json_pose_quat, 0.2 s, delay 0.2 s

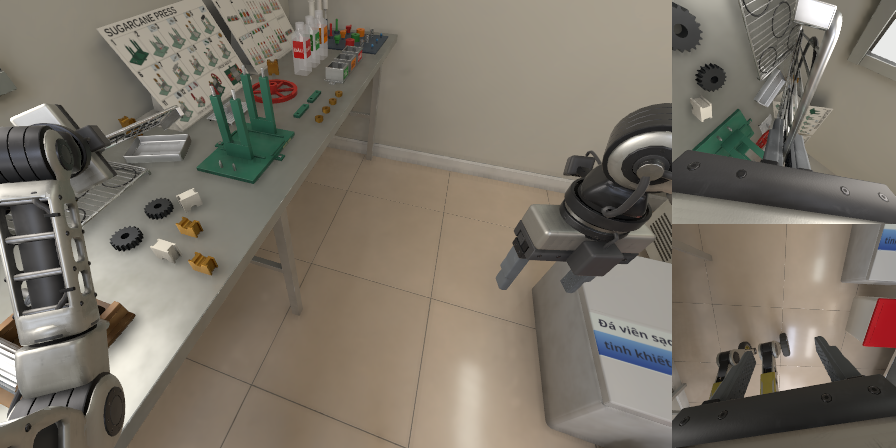R 360 -259 135, -1 0 -100, 0 -100 0, 79. L 538 436 209, 79 42 -45, 27 42 87, 5. Base. Head 3 47. Camera 120 5 490, 68 4 -73, 5 -100 0
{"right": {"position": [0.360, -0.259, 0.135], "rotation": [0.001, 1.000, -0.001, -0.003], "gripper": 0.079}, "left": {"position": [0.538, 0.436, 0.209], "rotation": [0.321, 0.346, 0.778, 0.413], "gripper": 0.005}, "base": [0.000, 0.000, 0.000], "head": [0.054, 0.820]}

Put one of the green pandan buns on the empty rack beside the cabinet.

{"left": {"position": [0.497, 0.352, 0.198], "rotation": [0.424, 0.439, 0.684, 0.400], "gripper": 0.000}, "head": [0.052, 0.820]}
